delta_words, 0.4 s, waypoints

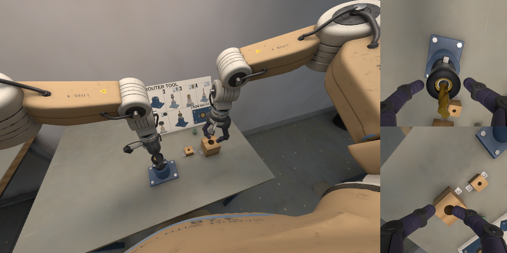R 102 443 327, 0 100 0, -88 0 48, 23, tips 0 -20 146, 0 20 147. L -137 481 255, 0 100 0, -53 0 85, 58, tips 0 38 146, 0 -37 146. Base. Head -17 48. Camera 644, 0 75 67, 100 0 0

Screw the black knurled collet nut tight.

R right 0 close 1i500500500 L near 1 ccw 54 open 1t500500500i500500500 B500500500
